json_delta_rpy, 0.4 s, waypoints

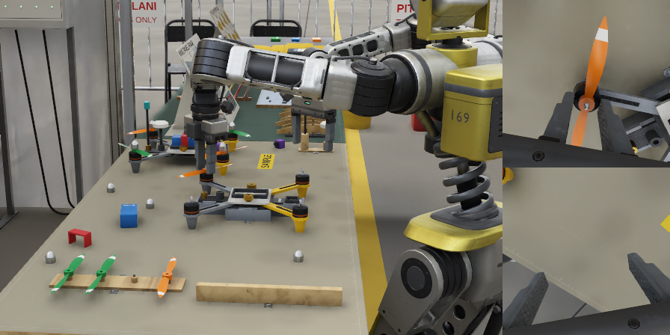R 465 3 95, 1 0 -100, 99 17 1, 96. L 510 296 70, 0 1 -100, -100 -8 0, 30. Base. Camera -1072 1308 619, 78 -56 -28, -59 -81 0

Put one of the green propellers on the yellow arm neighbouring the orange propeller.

{"right": {"position": {"x": 0.1, "y": -0.1, "z": -0.3}}, "left": {"position": {"x": -4.8, "y": 7.5, "z": 17.5}, "rotation": {"roll": 0.0, "pitch": 0.0, "yaw": 3.4}}, "base": {"forward": -0.1, "left": 0.0, "turn_left": 0.0}}
